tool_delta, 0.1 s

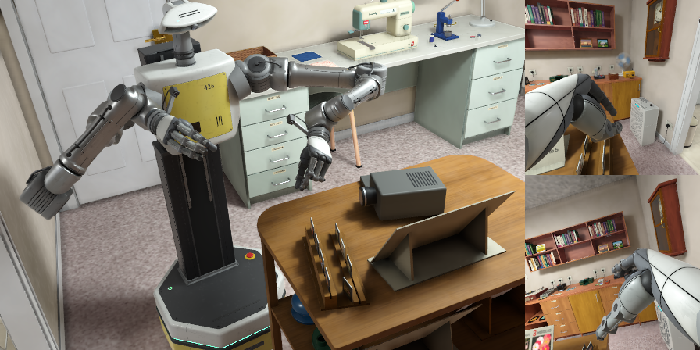R -174 542 1073, 85 46 -27, -5 -43 -90, 104, tips 9 -10 133, 25 112 135, 7 113 135, -11 113 131. L 43 718 1149, -48 73 -49, -33 37 87, 6, tips 16 -34 134, 17 -66 135, 7 -48 80, -11 -44 71. Base. Camera 955, -4 51 86, 100 8 0

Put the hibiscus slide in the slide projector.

R499500500500500500500 L508505520496497518501t500500501i500500500m500500500r500500500
